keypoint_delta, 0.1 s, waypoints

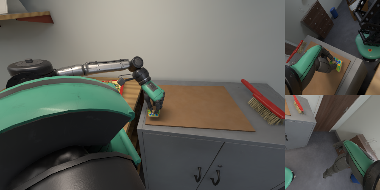R 397 155 -206, 0 100 -1, 87 1 50, 96, tips 15 -12 123, 21 106 124, 4 106 125, -13 107 122, -28 104 102. L 24 400 408, 0 100 1, -76 0 65, 0, tips 15 -36 125, 16 -59 126, 6 -44 68, -10 -40 60, -21 -40 55. Base. Head 60 35. Camera 1359, -4 60 80, 100 7 0

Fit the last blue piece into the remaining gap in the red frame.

R499500499501500501501499501t500500500i500500500r500500500 L487474513502501493498500502t500494498i500504498m500500499r500500500l500499499 B499500500 E500500
